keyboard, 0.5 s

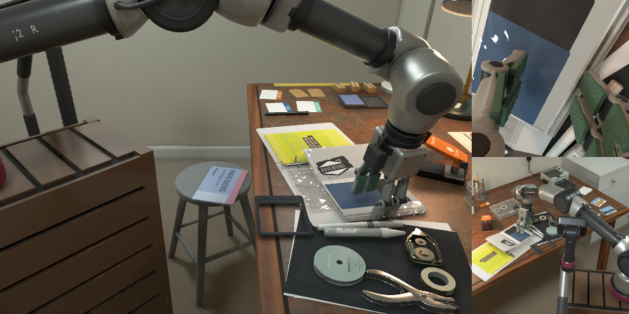R 262 407 594, -7 97 23, 29 24 -93, 56. Camera 440, 0 47 88, 100 1 0

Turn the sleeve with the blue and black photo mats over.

> a3 f1 w17 e2 l1 x1
